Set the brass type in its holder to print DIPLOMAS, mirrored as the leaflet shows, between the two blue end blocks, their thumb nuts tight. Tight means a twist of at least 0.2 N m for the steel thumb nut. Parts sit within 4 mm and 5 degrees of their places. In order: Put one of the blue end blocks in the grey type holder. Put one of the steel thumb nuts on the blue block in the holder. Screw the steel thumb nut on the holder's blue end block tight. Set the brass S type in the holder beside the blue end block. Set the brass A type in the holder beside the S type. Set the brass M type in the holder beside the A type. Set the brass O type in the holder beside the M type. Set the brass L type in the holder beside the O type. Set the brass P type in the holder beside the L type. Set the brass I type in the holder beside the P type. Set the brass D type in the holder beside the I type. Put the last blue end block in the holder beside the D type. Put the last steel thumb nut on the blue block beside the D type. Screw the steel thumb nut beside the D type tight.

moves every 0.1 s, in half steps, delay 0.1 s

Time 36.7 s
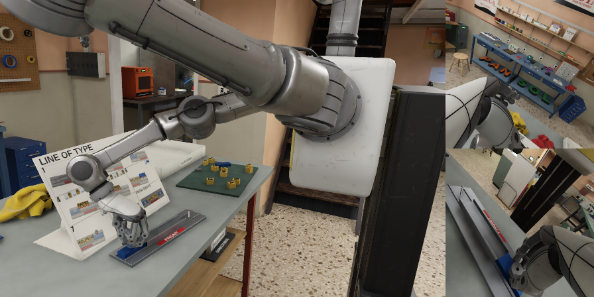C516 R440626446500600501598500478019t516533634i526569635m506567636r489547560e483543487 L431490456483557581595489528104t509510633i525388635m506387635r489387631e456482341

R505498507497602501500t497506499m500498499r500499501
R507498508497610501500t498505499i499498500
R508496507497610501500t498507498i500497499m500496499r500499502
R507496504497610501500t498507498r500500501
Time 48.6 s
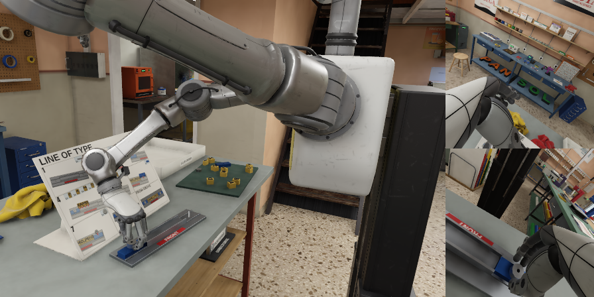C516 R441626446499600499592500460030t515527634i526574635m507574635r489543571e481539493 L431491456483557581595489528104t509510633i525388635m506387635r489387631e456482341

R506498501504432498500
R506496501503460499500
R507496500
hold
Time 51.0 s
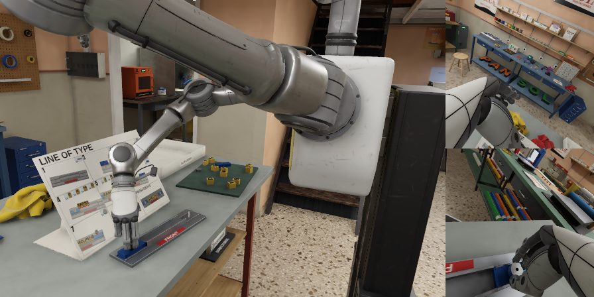C516 R440626446500600502503502400019t516533634i526569635m507567635r489546560e486532526 L431491456483557581595489528104t509510633i525388635m506387635r489387631e456482341

R512498500496608500500t500505499m500499500r500500501e491416504
R512498495497608501500t500505499
R510498494497608501500t500505498r500499502
R506496497499610502500t500506498i500498500e475418391
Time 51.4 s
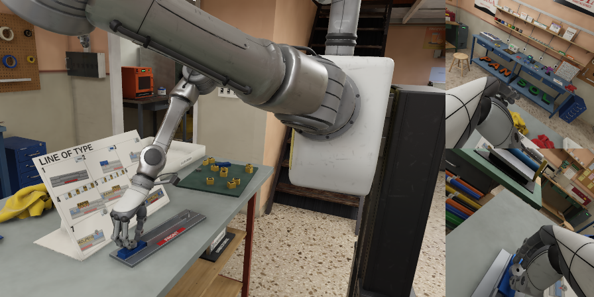C516 R441626445501600499432500427020t515532634i525568635m506568635r489546562e482511517 L431491457483557581595489528104t509510633i525388635m506387635r489387631e456482341

R502496501501610503500t500507498m500497499e485466418
R503500506503610502500t500510498i500498500m500496499e491516456
R505502507503610502500t500511498m500495498r500501499e494564490
R505502507504610500500t500510498m500494498r500501498e500604504
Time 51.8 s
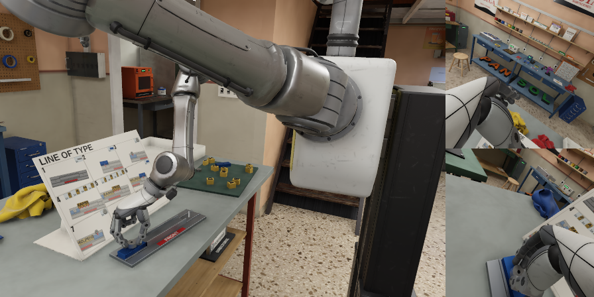C516 R441626445500600498400500498018t516533634i525566635m507569636r489546562e480512508 L431490456483557581595489528104t509510633i525388635m506387635r489387631e456482341

R506502506504610500500t500507499m500495498e502612492
R506502506504608500500t499504499i500499500
R509502505504592500500t499503499i500501500m500496498r500499501
R510500503504570500500t499502499r500499503
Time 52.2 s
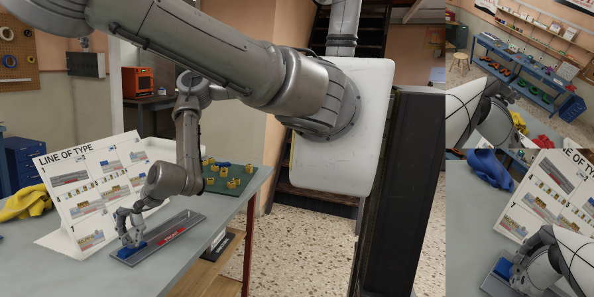C516 R441626445500600499425500566019t516533634i526567635m507570636r489546561e480530503 L431491456483557581595489528104t509510633i525388635m506387635r489387631e456482341

R510502503503540499500t499502499m499497499r500499504
R508500502503516499500t499502499m499496499r500499504
Rt500505499i499495499m500495499
Rt500507498i499493498m500495498r500500499
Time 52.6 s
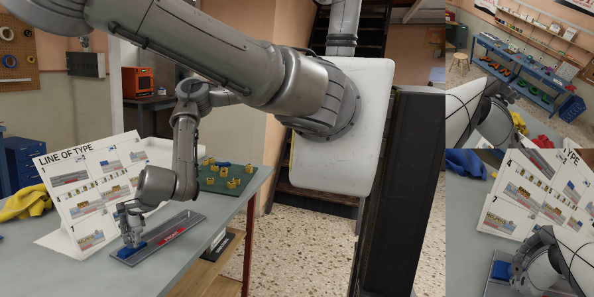C516 R441626446500600500438500579020t516533634i526570636m507568635r489544566e480533500 L431491457483557581595489528104t509510633i525388635m506387635r489387631e456482342

R504500500500500500500t500507498
Rt500503499i499498499m500499499r500500499
Rt500499500i500501500m500501500r500500501
Rt500499500i500502500
Rt500498500m500501500
R503498502i500501500m500501500
Rt500497500i500502500m500503500
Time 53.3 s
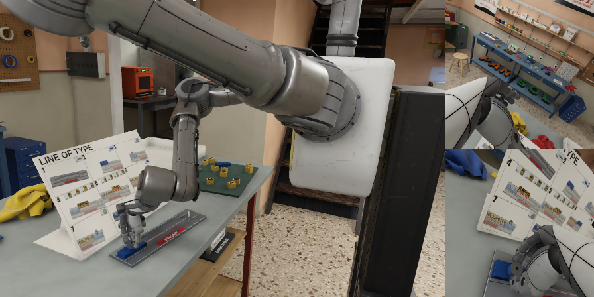C516 R442626446500600500438500578023t515531634i527572635m507569635r489545565e480533500 L431491456483557581595489528104t509510633i525388635m506387635r489387631e456482341

Ri499503500m500503500
hold
Rt500499500i500501500m500502500r500499503
Rt500499500i500499500r500499504
R502498501500482500500r500499504e499486506
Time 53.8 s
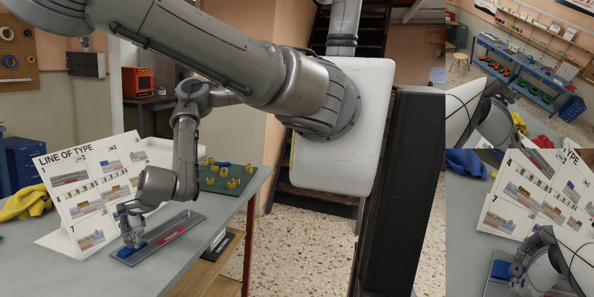C516 R442626446500600500438500578028t515529634i526575635m507573635r489544567e480533500 L431491456483557581595489528104t509510633i525388635m506387635r489387631e456482341

R502498501500460500500r500500503
R502498501500432500500t500499500r500500502
R502498504500408500500e504462558
R504498505498394499500
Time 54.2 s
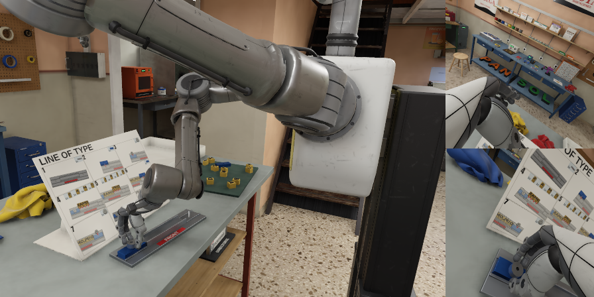C516 R441626446500600501414500552029t515528634i526574635m507573635r489544571e480527507 L431491456483557581595489528104t509510633i525388635m506387635r489387631e456482341

R504496505497390501500e511462573
R503498502497390501500
R503498502497390498500e518472566
R502496504497390498500
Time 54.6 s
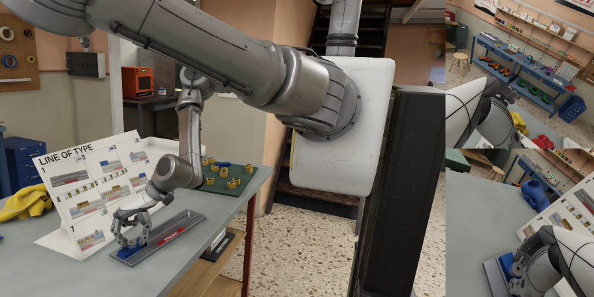C516 R442626446499600501403500475029t515528634i526574635m507573635r489544571e482519520 L431491457483557581595489528104t509510633i525388635m506387635r489387631e456482341

R502496504498390499500
R502498504498392499500
R501498503497392498500
R501498503498390496500
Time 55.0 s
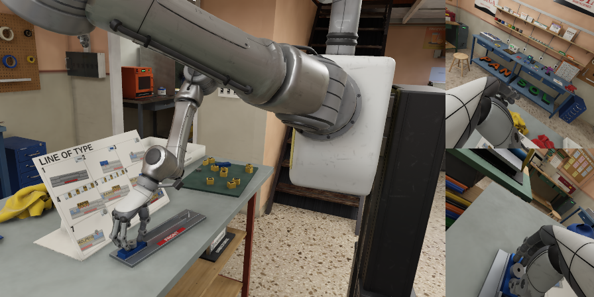C516 R442626446499600502449501414029t515528634i526574635m507573635r489544571e484518525 L431491457483557581595489528104t509510633i525388635m506387635r489387631e456482341

R501498503499390497500
R502496501499392497500e483540437
R501496498499392497500e488560429
R502498501499390497500e491572412
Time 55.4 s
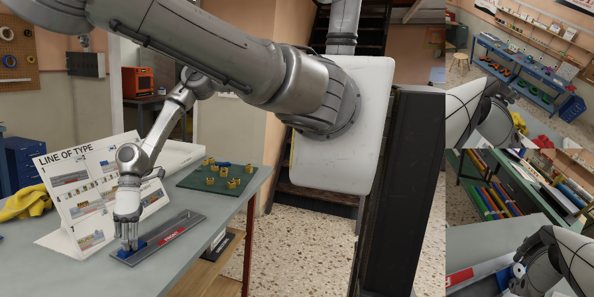C516 R441626446499600500526501404029t515528634i526574635m507573635r489544571e481525514 L431491456483557581595489528104t509510633i525388635m506387635r489387631e456482341

R501498503501392498500e494576395
R502498501501392498500e503580379
R504498498503392499500e512584366
R505498499503410499500
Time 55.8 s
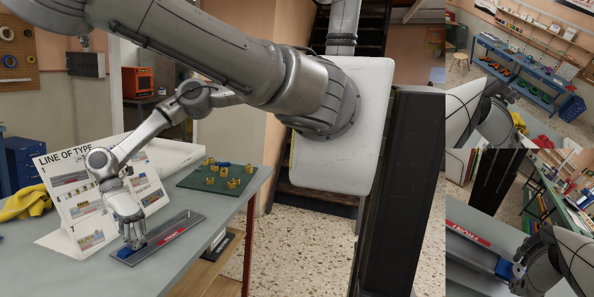C516 R441627446499600499587500451029t515528634i526574635m507573635r489544571e482540493 L431491457483557581595489528104t509510633i525388635m506387635r489387631e456482341

R507496500504432498500
R506494501504460500500
hold
hold
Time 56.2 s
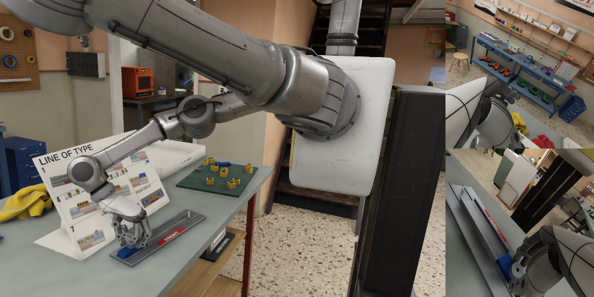C516 R441626446500600500600500491029t515528634i526574635m507573635r489544571e484544481 L431490456483557581595489528104t509510633i525388635m506387635r489387631e456482341

hold
R506498501500500500500
hold
Rt500501500i500497500m500498500
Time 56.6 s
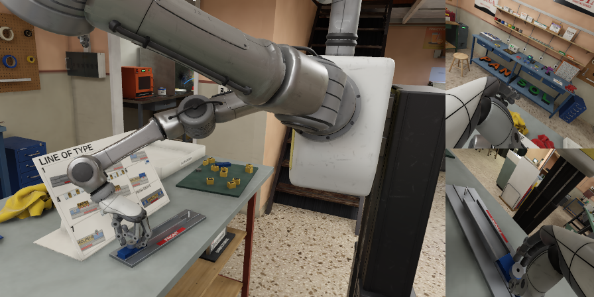C516 R441626446500600500600500491029t515528634i526574635m507573635r489544571e484545480 L431491457483557581595489528104t509510633i525388635m506387635r489387631e456482341

Rt501504500i500495500m500496500
Ri500495500m500496500
Rt500503501m500497500
Rt499500500m500499500
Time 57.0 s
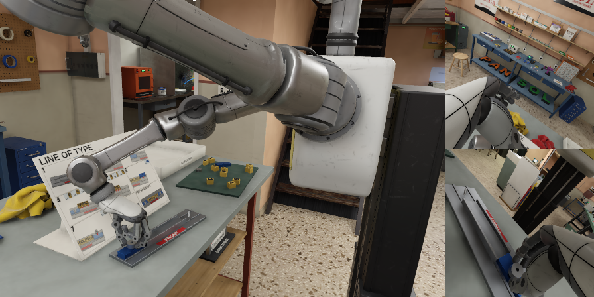C516 R441626446500600500600500491022t515531634i526569636m507570635r489544571e484545480 L431491456483557581595489528104t509510633i525388635m506387635r489387631e456482341

Rt500508498i499495499m500496499r500500498
Rt501509497i499495498m500496498r500500497
Rt500508498r500500497
R506496501500508500500t500508498r500500497
R508496502500528500500t500510498i499495499m500496499r500500497
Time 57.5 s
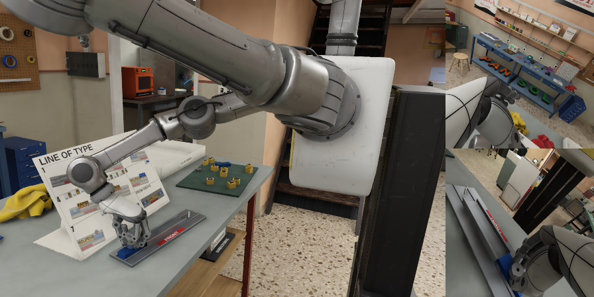C516 R441627446500600500599500489019t516532634i526568635m507568634r489544567e484545481 L431491456483557581595489528104t509510633i525388635m506387635r489387631e456482341

R507496504500554500500t500510497i499494499r500500497
R507496504499582502500t501513497i499493499m500495499r500501497
R507496504499600502500t501513496i499493498r500501497
R507496504497608501500t501514496i499493498r500501497
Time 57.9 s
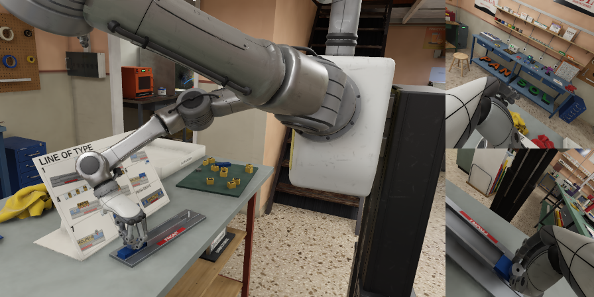C516 R441627446499600502580501440018t516532634i526567635m507567635r489545563e482539500 L431491456483557581595489528104t509510633i525388635m506387635r489387631e456482341

R507496504497610501500t500511497i499494498m500496499
R508496502497610501500t500509498i499496499m500497499r500501498
R508496502497608501500t500508498m500498499
R508496502497608501500t500507498i499497499r500501499
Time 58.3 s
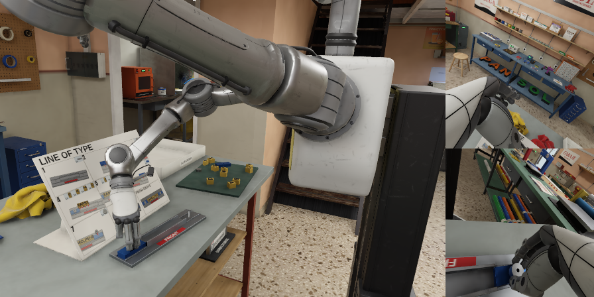C516 R441626446500600502514502401019t516532634i526567635m507568635r489546561e485533524 L431491457483557581595489528104t509510633i525388635m506387635r489387631e456482341

R508498502497610501500t500505498i499497499r500501500
R508498498496608502500t500505499r500500501
R507496495497608501500t500506499m500496499
R506496497497608501500t500510498i499495499m500494499e471402394
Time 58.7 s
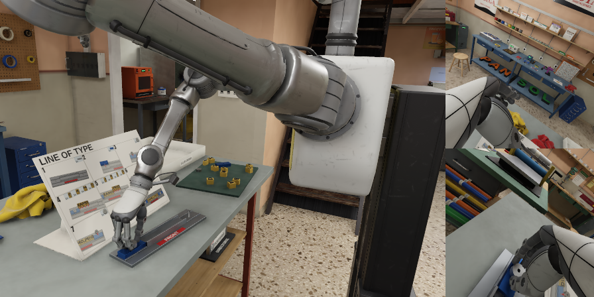C516 R442626445501600500439501421020t515531634i525566635m507569635r489546561e482514520 L431491457483557581595489528104t509510633i525388635m506387635r489387631e456482341

R503496499501610503500t500512497m500494498e480444406
R501498505502610504500t500510498i500498500r500501499e489496443
R502500508505610503500t500507498i500501500m500495498e493546475
R505500507504608500500t499504499m500496498e497588498
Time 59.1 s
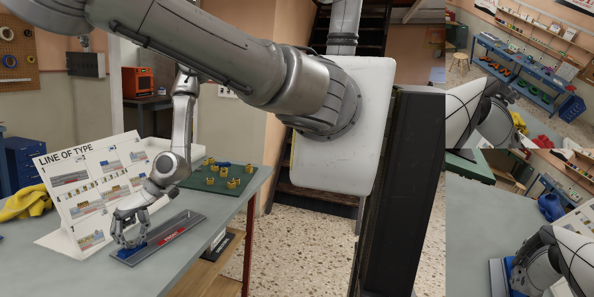C516 R441626445500600498401500488017t516534634i525565635m507570636r489547561e480511508 L431490456483557581595489528104t509510633i525388635m506387635r489387631e456482341

R506500506504608500500t499502499i500501500r500499502e503616502
R506500506504608500500t499501500m499496499r500498503e503606474
R509500505504602500500t499501500r500498504e500572447
R509502501504582500500t499503499m499495498r500499503e500546444
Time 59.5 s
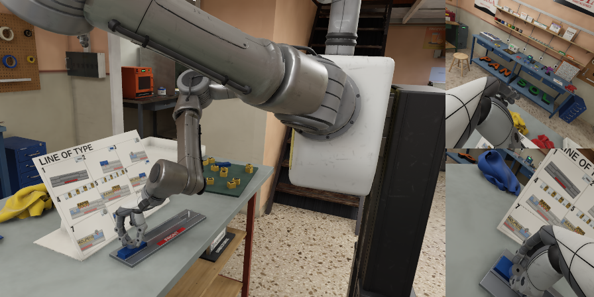C516 R441626446500600499420501561020t516532634i526568636m507569636r489545563e480530505 L431491457483557581595489528104t509510633i525388635m506387635r489387631e456482341

R508500498503554499500t499502499i499497499
R507500500503526499500t499501499m500497499r500500502
Rt499502500i499495499
Rt499506499i499493498m500495498r499500500
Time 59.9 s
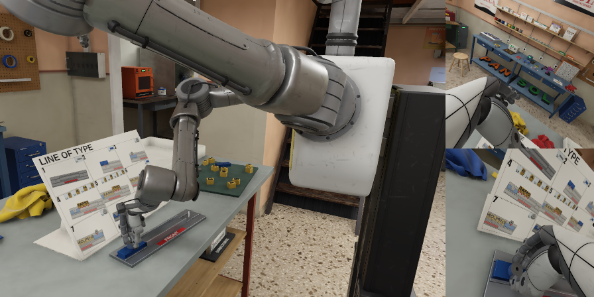C516 R441626446500600500438500579020t516533634i526569636m507569635r489545566e481534500 L431491457483557581595489528104t509510633i525388635m506387635r489387631e456482341

Rt500509498i499492498m500494498r500501497
Rt500505499i499496499m500497499r500500498
Rt500500499i499500500m500500501r501500501
Rt500498500i499501500m500501500
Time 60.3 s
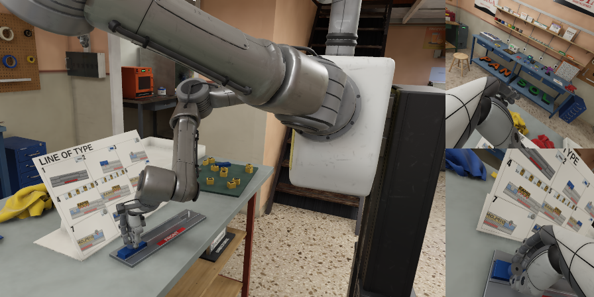C516 R442626446500600500438500579019t516533634i527569636m507569636r489545565e480534500 L431491456483557581595489528104t509510633i525388635m506387635r489387631e456482341

Rm500501500r500500502
Rt500498500i500500499m500501499
Rt500498500i500501500m500502500
Rt499497500i500502500m500504500
Ri499502500
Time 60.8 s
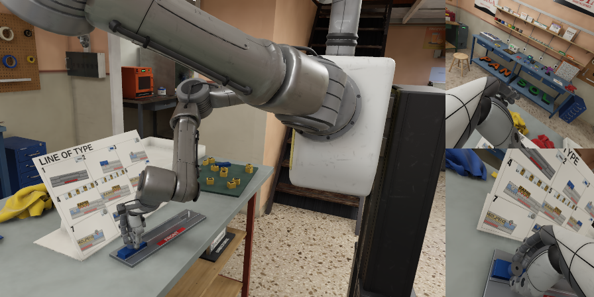C516 R442626446500600500438500578025t515531634i527572636m507571635r489545566e481534500 L431491456483557581595489528104t509510633i525388635m506387635r489387631e456482341

Rt500499500i499502500m500502500
hold
R502498501500492500500
R502498501500472500500i500499500
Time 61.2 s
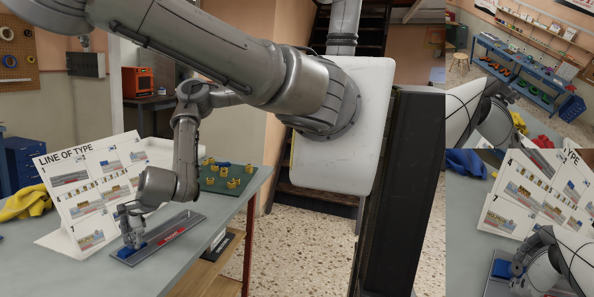C516 R442626445500600500436500577029t515529634i526574636m507574636r489545566e480534500 L431491456483557581595489528104t509510633i525388635m506387635r489387631e456482341

R501498503500446500500
R501498503497418501500t500499501i500500499r500499502e501462551
R502498504497400501500r500499503
R504496505498394499500r500499504e509456569
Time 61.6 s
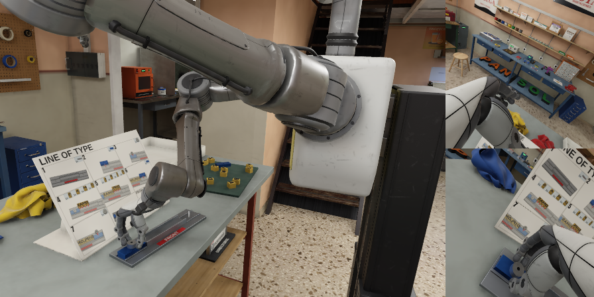C516 R441626445500600501406500533029t515528634i526574635m507574636r489544568e481527510 L431491456483557581595489528104t509510633i525388635m506387635r489387631e456482341

R505498503498392499500
R503498502498390499500e517470570
R502498504498390499500t500499500
R502496504497390498500e514484545
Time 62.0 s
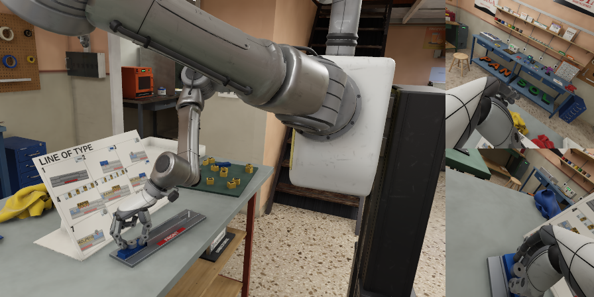C516 R442627445500600502410501456030t515528635i526574635m507574636r489544571e483520522 L431490456483557581595489528104t509510633i525388635m506387635r489387631e456482341

R501496503497390498500
R500498504497392498500
R502498504497392498500
R502498504497392498500
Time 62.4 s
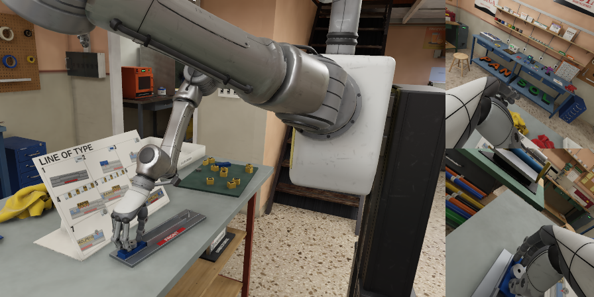C516 R442627446499600501468501405030t515527635i526574635m507574636r489544571e484519524 L431491456483557581595489528104t509510633i525388635m506387635r489387631e456481341

R501498503498392499500
R500496500499392497500e484546428
R501496498501390498500e487570419
R502498501501390498500
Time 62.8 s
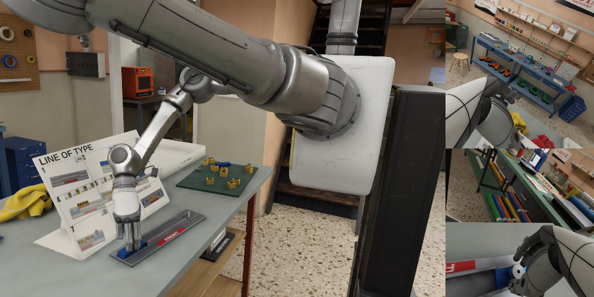C516 R441626445499600500545500411030t515527635i526574635m507574636r489544571e481527512 L431491456483557581595489528104t509510633i525388635m506387635r489387631e456482341

R501498503501392498500e497578385
R501496498501392498500e508584371
R504498500503400499500e515580373
R507498500505420499500
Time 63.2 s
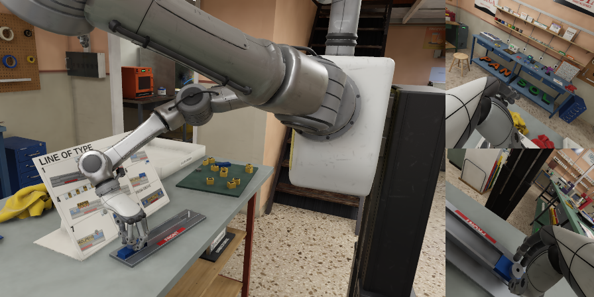C516 R441627446499600498595500468030t515527635i526574635m507574636r489544571e482541490 L431491456483557581595489528104t509510633i525388635m506387635r489387631e456482341

R507496500505446499500
R507494500503474499500
hold
R507498504
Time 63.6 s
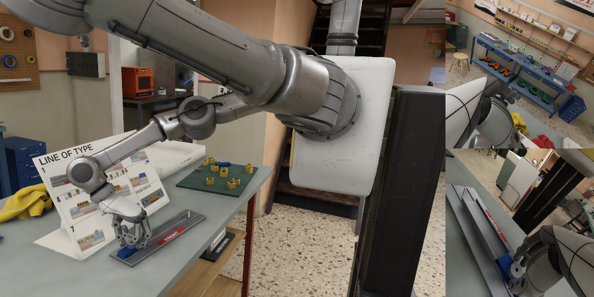C516 R441626445500600500600500492030t515527635i526574635m507574636r489544571e484545480 L431491456483557581595489528104t509510633i525388635m506387635r489387631e456482341

hold
hold
hold
Rt500502500m500498500
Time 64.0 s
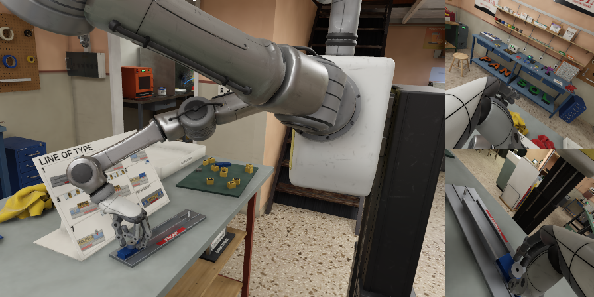C516 R441627445500600500600500492030t515527635i526574635m507574636r489544571e484545480 L431491456483557581595489528104t509510633i525388635m506387635r489387631e456482341

Rt501506500i500497501m500495500
Ri500496501
Ri500495500
Rt500504499i499498499m500499499
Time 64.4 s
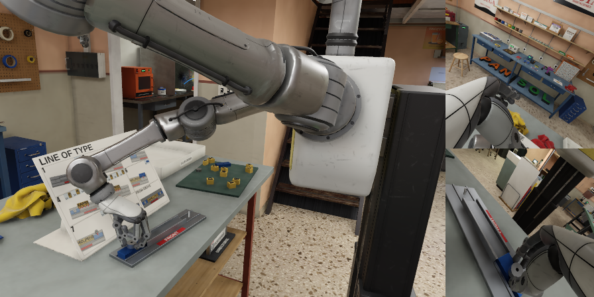C516 R441627445500600500600500491023t515531635i526570636m507569636r489544571e484545480 L431491456483557581595489528104t509510633i525388635m506387635r489387631e456482341

R508496502499518502500t500502500i500498500m500499500
R508496502499540502500t500503499
R508498507500568500500t501504499i500499500m500499500e491492580
R506498506500594500500t501509498i499498499m500498499r500500498e498490616
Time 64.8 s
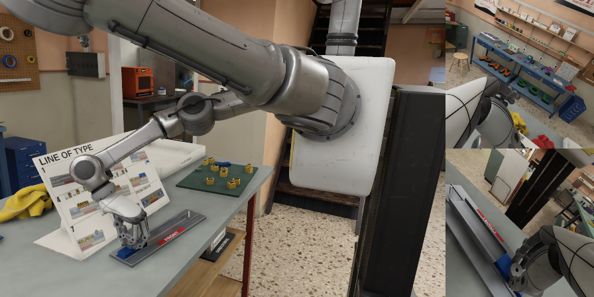C516 R441627445500600501594501465022t515530635i526569636m507568636r489544571e482542490 L431491456483557581595489528104t509510633i525388635m506387635r489387631e456482341

R506496506497606501500t500503500i500499500m501500500r500500501
R507494504497610501500m500501500r500500501
R507494504497610501500t501503499
R503494502496610502500m499496499
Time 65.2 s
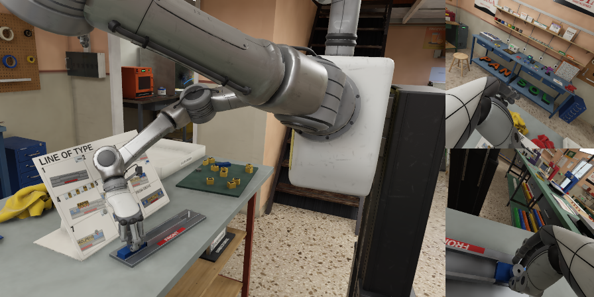C516 R442627446500600502543502410024t515531635i526568636m507574637r489544571e484537517 L431490457483557581595489528104t509510633i525388635m506387635r489387631e456482341

R500496500496612502500t501504499m499493498
R496496502496612502500t501505499m498489497
R497496501496610502500m498488496
R500496500497610501500t501504499m498488496
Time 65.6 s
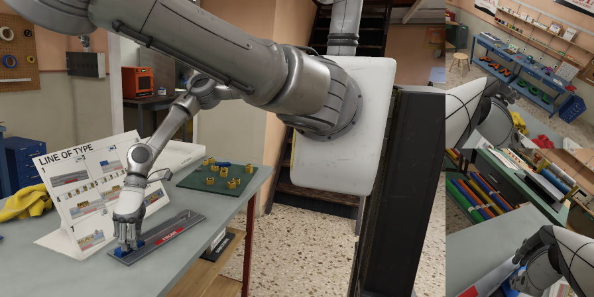C516 R442626445501600501466501406019t516535634i526568636m507571637r489544571e485525527 L431491456483557581595489528104t509510633i525388635m506387635r489387631e456482341

R503494499497610501500t500499500m499490496e466376395
R498492503500610504500e475412391
R499496506502610504500m500501500e485466418
R503500511503610502500t500499501e491516456
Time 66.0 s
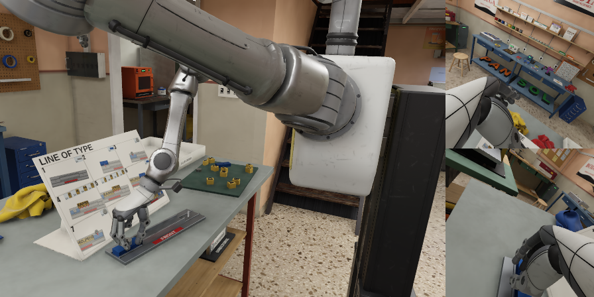C516 R442626444501600498409500459017t516534634i526568636m507566634r489544571e480506508 L431491456483557581595489528104t509510633i525388635m506387635r489387631e456482341

R504502514503610502500m500501500e495564493
R504504514504610500500t500499500e499610509
R507506511504610498500e502616492
R507506508504610498500
